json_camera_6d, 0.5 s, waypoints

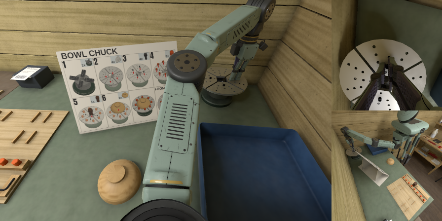R 300 -152 659, 0 71 70, 10 70 -71, 6. Base. Head -2 45. Camera 1332, 0 -71 -71
{"arm": {"position": [0.300, -0.152, 0.659], "rotation": [0.995, -0.074, 0.072, 0.103, 0.699, -0.708], "gripper": 0.006}, "base": [0.000, 0.000, 0.000], "head": [-0.035, 0.785]}

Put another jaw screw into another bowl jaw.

{"arm": {"position": [0.302, -0.149, 0.659], "rotation": [0.464, 0.625, -0.628, -0.886, 0.325, -0.331], "gripper": 0.000}, "base": [0.000, 0.000, 0.000], "head": [-0.037, 0.786]}
